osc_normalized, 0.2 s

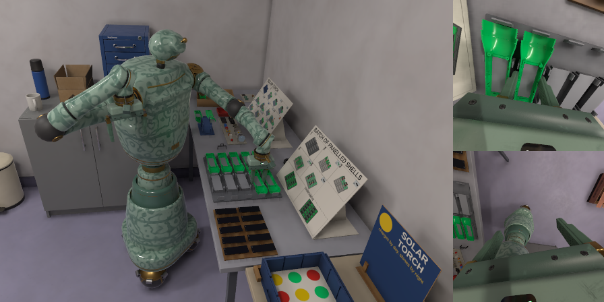R 238 -364 317, 1 1 -100, -43 -90 -1, 110. L 602 23 38, -1 -1 -100, -74 -68 2, 41. Base. Camera 1071 -1107 895, -42 75 -51, 85 52 6

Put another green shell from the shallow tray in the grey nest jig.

[0.000, 0.000, 0.000, 0.000, 0.000, 0.000, -1.00, -0.005, 0.003, 0.002, 0.000, 0.000, 0.000, -0.02, 0.000, 0.000, 0.000]
